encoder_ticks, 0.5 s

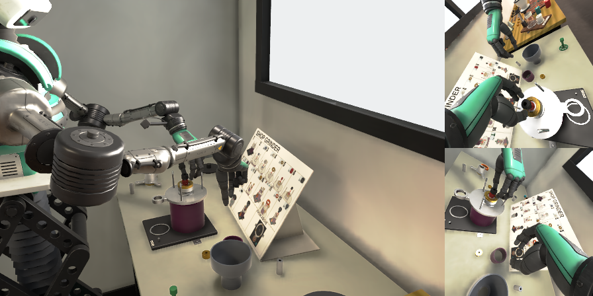R joints 60 62 -72 97 94 -49 -34, 482 -209 206, 0 0 -100, 50 86 0, 29, tips 15 25 125, 23 70 126, 6 69 126, -10 40 66, -21 39 60. L joints 35 27 -47 103 53 -70 -15, 437 0 195, 0 0 -100, -42 91 0, 27, tips 15 -25 125, 23 -67 126, 6 -67 125, -10 -41 66, -21 -39 59. Torso joints 369. Base. Camera 172 -972 651, 34 87 -35, 93 -37 -2
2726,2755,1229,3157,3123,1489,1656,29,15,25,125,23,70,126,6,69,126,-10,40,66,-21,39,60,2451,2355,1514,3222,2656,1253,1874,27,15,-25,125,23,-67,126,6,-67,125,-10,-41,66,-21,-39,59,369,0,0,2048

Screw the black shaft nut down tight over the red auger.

2726,2756,1229,3160,3121,1490,1659,29,15,25,125,23,70,126,6,69,126,-10,40,65,-21,39,60,2407,2396,1515,3309,2638,1250,1910,25,14,-27,124,24,-65,125,6,-67,125,-10,-41,66,-21,-39,60,369,1,0,2048
